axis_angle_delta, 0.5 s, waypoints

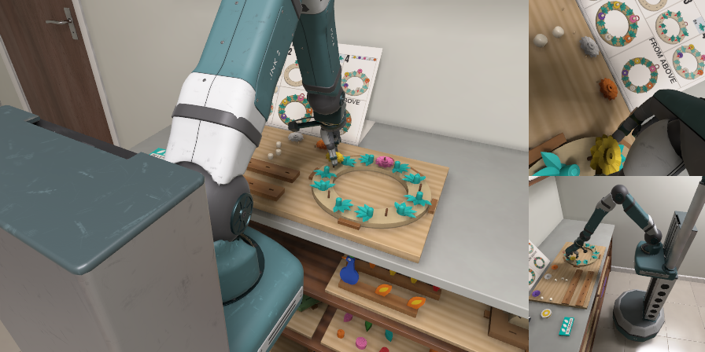R 628 64 78, 7 -19 -98, 93 37 0, 29, tips 15 16 124, 15 76 125, 6 45 64. Base. Camera -195 -259 595, 69 46 -56, 54 -84 -3

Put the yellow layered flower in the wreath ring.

position: 0.2 0.0 -0.9; gripper: 1.4; thumb: 0.1 0.7 -0.1; index: 0.1 -0.7 -0.1; middle: 0.0 0.0 0.0
base: 0.0 0.0 0.0
